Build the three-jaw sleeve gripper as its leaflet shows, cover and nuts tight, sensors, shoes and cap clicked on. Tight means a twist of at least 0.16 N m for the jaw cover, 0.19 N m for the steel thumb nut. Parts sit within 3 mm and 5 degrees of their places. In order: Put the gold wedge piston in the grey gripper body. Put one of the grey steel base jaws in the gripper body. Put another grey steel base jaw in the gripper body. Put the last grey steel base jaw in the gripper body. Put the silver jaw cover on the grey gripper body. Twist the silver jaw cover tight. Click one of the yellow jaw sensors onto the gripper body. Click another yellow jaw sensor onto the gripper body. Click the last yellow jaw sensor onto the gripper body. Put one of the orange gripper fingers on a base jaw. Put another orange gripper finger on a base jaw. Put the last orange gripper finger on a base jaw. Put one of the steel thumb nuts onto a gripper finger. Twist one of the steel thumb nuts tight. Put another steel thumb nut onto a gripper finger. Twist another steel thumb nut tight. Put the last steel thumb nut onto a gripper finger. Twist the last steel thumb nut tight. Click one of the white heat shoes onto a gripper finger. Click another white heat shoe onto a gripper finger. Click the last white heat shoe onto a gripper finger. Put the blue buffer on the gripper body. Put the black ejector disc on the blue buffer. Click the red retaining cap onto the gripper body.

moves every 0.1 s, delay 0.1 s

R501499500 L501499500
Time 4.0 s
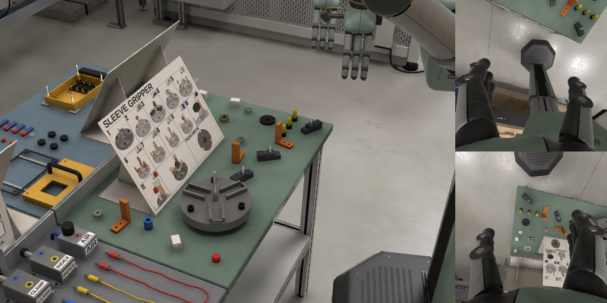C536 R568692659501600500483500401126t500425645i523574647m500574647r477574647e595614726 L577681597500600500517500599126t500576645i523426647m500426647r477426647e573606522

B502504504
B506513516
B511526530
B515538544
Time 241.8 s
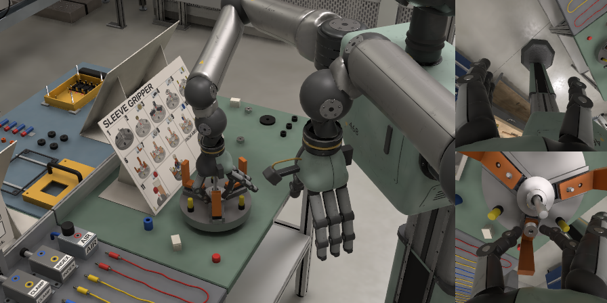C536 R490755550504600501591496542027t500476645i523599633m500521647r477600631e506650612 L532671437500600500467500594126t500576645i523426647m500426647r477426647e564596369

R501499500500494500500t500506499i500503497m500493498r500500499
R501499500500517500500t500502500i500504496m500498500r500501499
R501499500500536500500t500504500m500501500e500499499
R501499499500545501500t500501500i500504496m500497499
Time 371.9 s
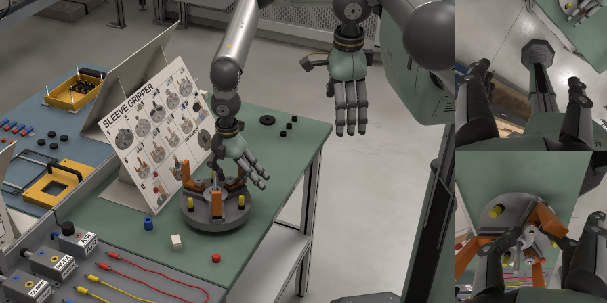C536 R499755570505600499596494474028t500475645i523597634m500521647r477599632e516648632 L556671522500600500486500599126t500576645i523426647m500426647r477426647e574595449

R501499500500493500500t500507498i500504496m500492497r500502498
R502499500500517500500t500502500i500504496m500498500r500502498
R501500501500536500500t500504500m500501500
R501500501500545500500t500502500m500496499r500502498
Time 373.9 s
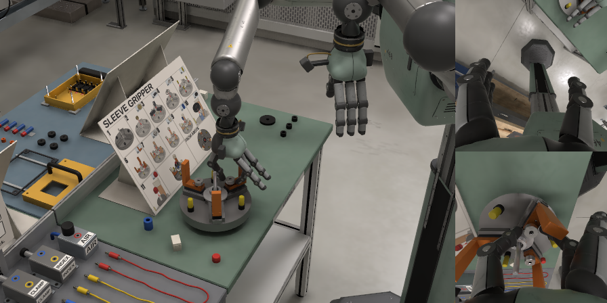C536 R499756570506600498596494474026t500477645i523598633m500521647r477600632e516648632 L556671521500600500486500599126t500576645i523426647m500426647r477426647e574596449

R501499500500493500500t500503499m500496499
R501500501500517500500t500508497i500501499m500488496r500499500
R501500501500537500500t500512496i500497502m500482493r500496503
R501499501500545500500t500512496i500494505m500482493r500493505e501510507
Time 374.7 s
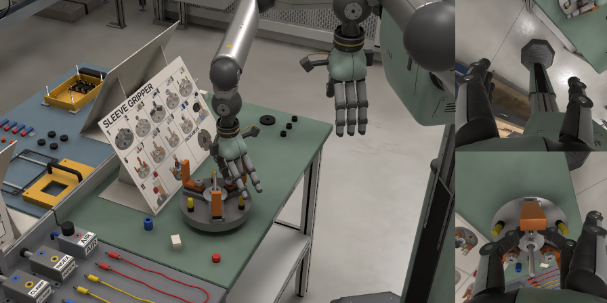C536 R499755570505600496555495417018t500481644i523592638m500517646r477590639e517652635 L556671521500600501486499599126t500576645i523426647m500426647r477426647e574596449

R501499501500543500500t500508497i500499501m500486495r500499501e501509503
R501499501501527500500t500503499i500501499m500495498r500499500
R501499500500507500500t500499500i500502499m500501500r500500499
R501499500500483501500r500501499
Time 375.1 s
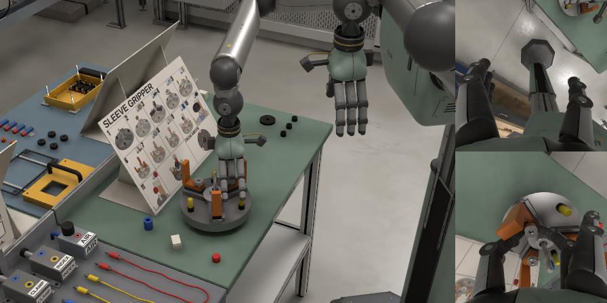C536 R499755570503600496509496400020t500480644i523589640m500518646r477588641e518656637 L556671521500600501486499599126t500576645i523426647m500426647r477426647e574596449

R501499501500464501500t500499500
R501499501499455500500t500499500m500500499
R501499501499454500500t500497500m500502500e497489492
R501499500500454500500t500493500i500505496m500506500
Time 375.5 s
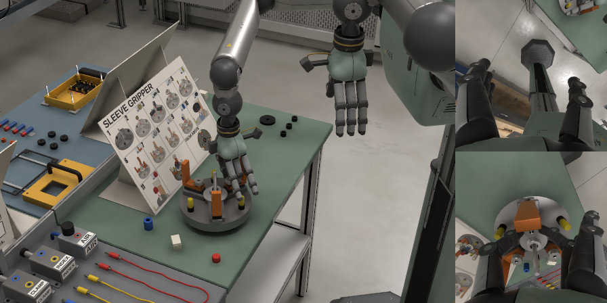C536 R499755570504600496558494418023t500479644i523590639m500520646r477586642e517654636 L556671521500600501486499599126t500576645i523426647m500426647r477426647e574596449

R501499500500454500500t500500501i500513490m500502501r500517487
R501499501499455500500t500501500m500499500
R501499500499458500500t500506499i500509493m500491498r500513490e497488490
R501499501500473500500t500501500i500506495m500498500r500506495
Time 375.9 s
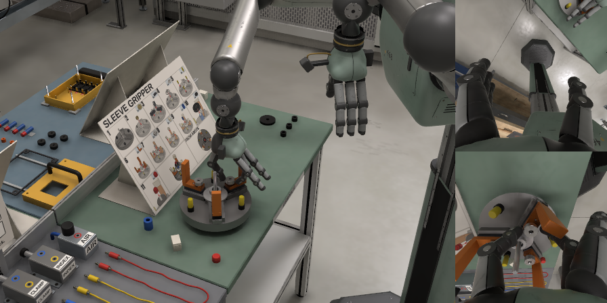C536 R499755570506600498596494473027t500477645i523599633m500522646r477599632e517649632 L556671521500600501486499599126t500576645i523426647m500426647r477426647e574596449

R500499500500492500500t500503500m500497500
R501500501500517500500t500503499i500501499m500495499r500500499
R501500501500536500500t500509497i500497502m500487495r500497503
R502500501500544500500t500512496i500493505m500482493r500493505
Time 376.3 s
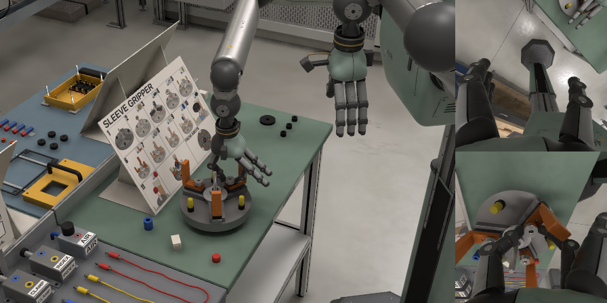C536 R499755570506600498596494471021t500479644i523601630m500518646r477601631e516647631 L556671521500600501486499599126t500576645i523426647m500426647r477426647e574596449

R501499501501547500500i500492506r500493506
R501499500501546500500t500511496i500495504r500494505e501509503
R501499500501546500500i500498501r500493505
R501499500500546500500
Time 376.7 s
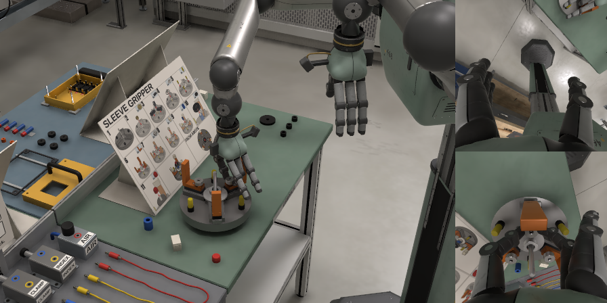C536 R499755570505600497555495417018t500481644i523590640m500517645r477594637e517652635 L556671522500600501486499599126t500576645i523426647m500426647r477426647e574595449

R501499501500543501500i500499500r500497502
R501499501501526501500i500496503
R501499501500510500500i500494504
hold
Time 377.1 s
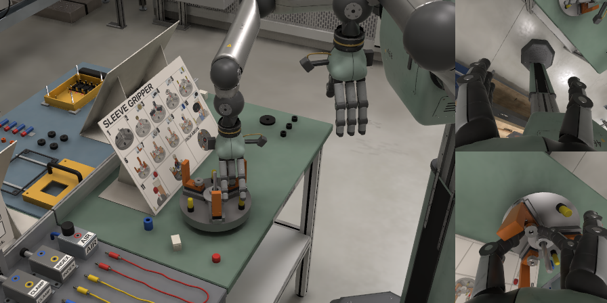C536 R499755570502600496509496400018t500481644i523588640m500517645r477586642e518657637 L556671522500600501486500599126t500576645i523426647m500426647r477426647e574595449

Ri500500499
Rt500508497i500502499m500487495r500502499
Rt500503499i500502499m500495499r500501500
R501499501500498500500t500499500m500501500
R501499501500482500500i500498501r500499500
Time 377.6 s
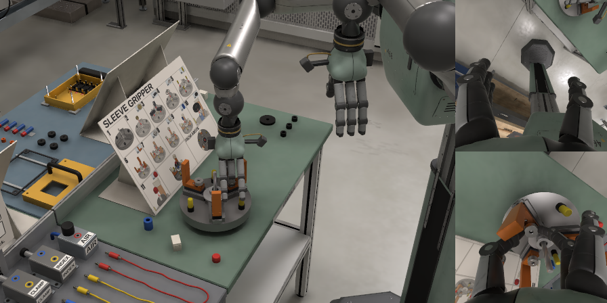C536 R499755570503600495509495400020t500481644i523587641m500518646r477587641e518657637 L556671521500600501486499599126t500576645i523426647m500426647r477426647e574595449

R501499500500464500500t500499500e498490494
R501499500500455500500t500499500m500500499
R501499500500455500500t500496500i500501499m500502500r500504498
R501499500499454500500t500493500i500507496m500505500r500506496
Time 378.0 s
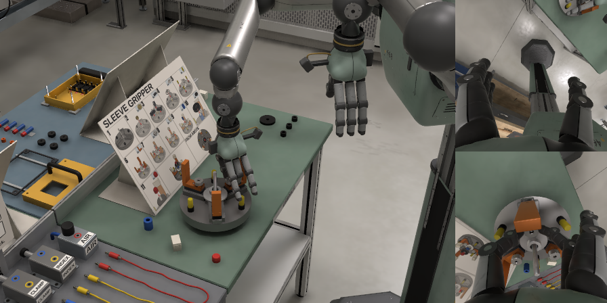C536 R499755570504600497558495419023t500479644i523585642m500520646r477582644e517653635 L556671521500600500486500599126t500576645i523426647m500426647r477426647e574596449

R501499501499454500500t500499501i500518487m500501501r500520485e497487490
R501499501499454500500t500503501m500497501
R500499500499457500500t500504501m500496501
R500499501500473500500t500505500m500496500
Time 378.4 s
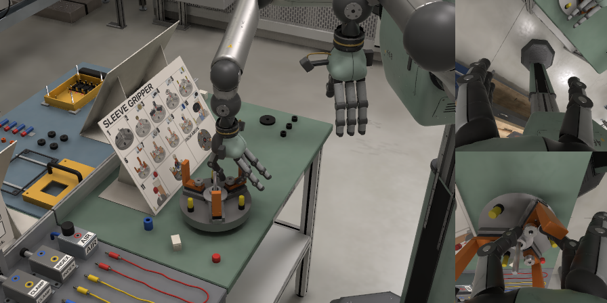C536 R499755570506600498596494474026t500477645i523600632m500521647r477595636e516648632 L556671521500600500486500599126t500576645i523426647m500426647r477426647e574596449

R501499500500493501500t500505499i500501499m500492498r500506495
R502499500500517501500t500510497i500498502m500485495r500502499
R502499501500537500500t500512496i500494505m500482493r500497502
R501500501500545500500t500509496i500492506m500486494r500493505
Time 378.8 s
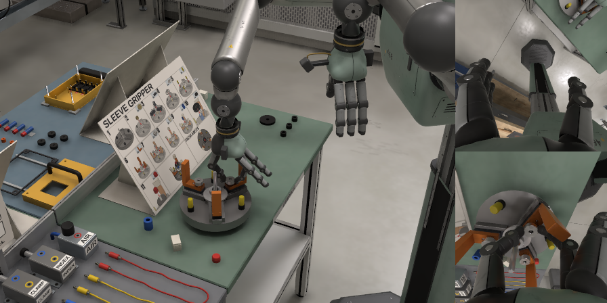C536 R499755570505600498595494471019t500480645i523600632m500517646r477599632e516648631 L556671521500600501486499599126t500576645i523426647m500426647r477426647e574596449

R501500501501545500500t500508497i500492506m500489496r500494505e501510504
R501499500501546500500t500506498i500493505m500492497r500493505
R501499500500546500500t500505499i500494504r500493504
R501499500500546500500t500506498m500491497r500496503
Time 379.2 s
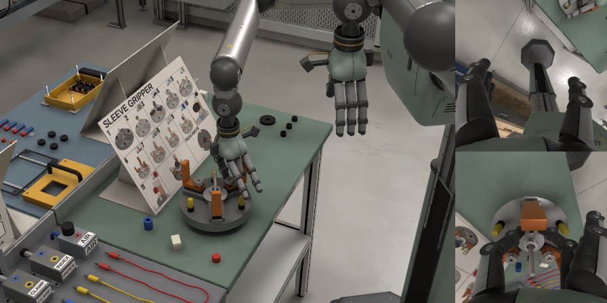C536 R499755570504600497562495422019t500481645i523592638m500518646r477593637e517652635 L556671521500600501486499599126t500576645i523426647m500426647r477426647e574596449

R502500501501542500500i500497502m500490497r500495503e502510503
R501500501500527500500t500507498i500496502m500489497r500495503
R501499501500510500500r500498501
Rr500498501
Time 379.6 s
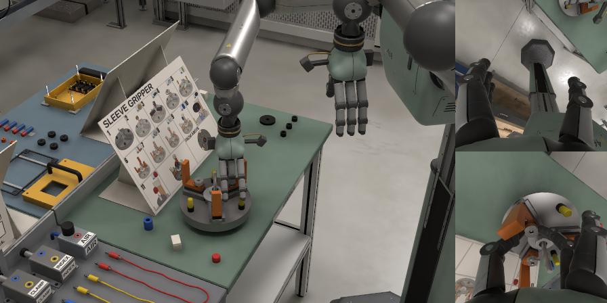C536 R499755570503600495509495400019t500481645i523586642m500518647r477585642e518657637 L556671521500600501486499599126t500576645i523426647m500426647r477426647e574595449

Rt500505498i500497502m500490497r500498501
Rt500504499i500498501m500493498r500499500
R501499500500501500500t500501500i500499500m500498500
R501500500500498500500t500499500i500501499m500501500r500502499
R501500501500482500500i500502499
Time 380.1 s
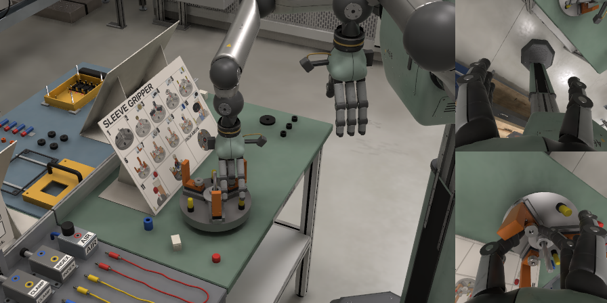C536 R499755570503600496508496400020t500480645i523582643m500518647r477583643e518657637 L556671521500600501486499599126t500576645i523426647m500426647r477426647e574595449

R501499501499464500500t500499500m500501500r500501500
R501499500499456500500t500499500e497488492
R501499500499454500500t500497500m500502500
R501498500499454500500t500492499i500506496m500506499r500505497
